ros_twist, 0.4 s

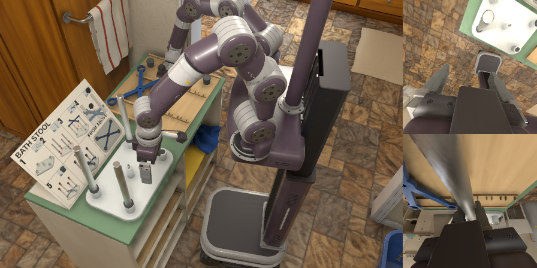R 469 -242 880, 18 54 -82, -98 14 -12, 26. L 343 325 1163, 4 5 -100, 1 -100 -5, 94. Base. Camera 100 887 2051, 10 -62 -78, -98 -18 1

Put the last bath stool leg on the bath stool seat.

right_twist: {linear: {x: -0.029, y: 0.144, z: 0.083}, angular: {x: -0.13, y: -0.96, z: 1.07}}
right_gripper: {position: 0.000}
left_twist: {linear: {x: 0.000, y: 0.000, z: 0.000}, angular: {x: 0.00, y: 0.00, z: 0.00}}
left_gripper: {position: 0.094}
cmd_vel: {linear: {x: 0.000, y: 0.000}, angular: {z: 0.000}}
